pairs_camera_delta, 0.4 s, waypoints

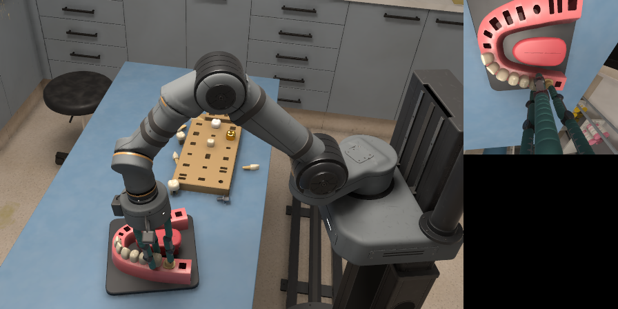R -168 237 1166, 8 78 62, 60 -54 59, 35. Base. Camera 1869, 5 -77 -64

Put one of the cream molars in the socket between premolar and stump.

position x=+0 y=+0 z=+0 grip=+15
